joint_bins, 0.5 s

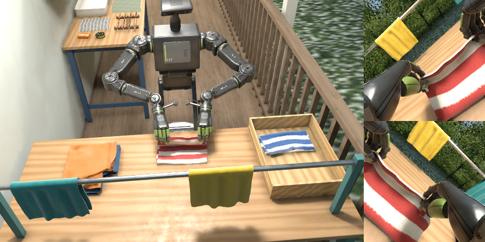R joints 74 35 -89 97 18 -55 75, 621 -93 891, 38 5 -92, 91 17 38, 0, tips 20 55 120, 21 70 124, 4 54 126, -12 58 122, -28 60 109. L joints 74 35 -90 96 18 -53 74, 625 95 892, 38 -6 -92, -90 18 -39, 0, tips 20 -56 121, 20 -69 125, 4 -44 124, -13 -52 121, -27 -54 109. Torso joints 390. Base. Camera 1867 -48 2119, -75 3 -66, 6 100 -3

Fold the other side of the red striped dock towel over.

132 105 124 68 174 157 94 0 128 128 128 128 128 128 128 128 128 128 128 128 128 128 128 136 102 118 64 177 159 95 0 128 128 128 128 128 128 128 128 128 128 128 128 128 128 128 128 128 128 128
